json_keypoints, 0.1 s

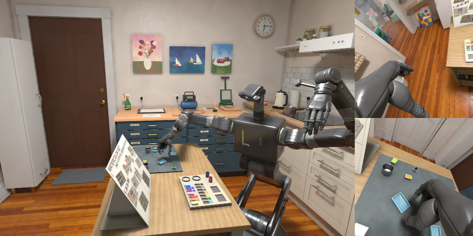R 452 -452 77, 10 9 -99, 50 -86 -3, 27, tips 15 18 125, 15 76 125, 6 43 74, -10 40 66, -22 39 60. L 414 342 398, 0 0 -100, -100 0 0, 96, tips 15 12 123, 21 -106 124, 4 -106 125, -13 -107 122, -28 -104 102. Base. Camera 1378 493 632, -72 -65 -23, -67 74 0
{"right": {"points": [440.4, -462.8, 196.3, 440.4, -431.4, 78.2, 464.1, -472.1, 76.7], "thumb": [14.9, 17.6, 124.6], "index": [15.0, 76.3, 125.3], "middle": [6.4, 43.4, 74.5], "ring": [-10.1, 40.1, 66.2], "little": [-21.6, 38.7, 59.8]}, "left": {"points": [414.1, 341.9, 517.8, 355.9, 341.7, 397.9, 471.9, 341.5, 397.7], "thumb": [15.0, 12.0, 123.1], "index": [21.1, -105.7, 124.2], "middle": [4.0, -106.2, 125.3], "ring": [-12.6, -106.9, 121.5], "little": [-28.2, -104.4, 102.2]}, "base": [0.0, 0.0, 0.000]}

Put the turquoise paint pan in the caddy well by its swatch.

{"right": {"points": [420.6, -515.5, 196.6, 417.6, -487.4, 77.6, 439.4, -529.5, 76.5], "thumb": [14.9, 17.4, 124.6], "index": [14.5, 76.7, 125.3], "middle": [6.3, 44.1, 73.8], "ring": [-9.9, 40.0, 66.9], "little": [-21.4, 38.7, 59.8]}, "left": {"points": [413.3, 341.6, 518.2, 355.3, 341.5, 398.2, 471.3, 341.3, 398.2]}, "base": [0.0, -0.1, 0.000]}
